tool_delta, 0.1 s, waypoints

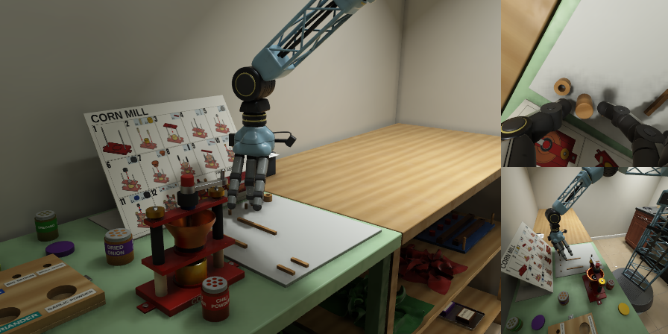R 8 388 1101, 0 100 0, -21 0 -98, 38, tips 0 -31 175, 30 125 157, 0 29 178, -30 124 157. Camera 431, 0 28 96, 100 1 0

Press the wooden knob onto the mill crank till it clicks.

R499500498500500501486t500507501i500500500m500491500r500500500
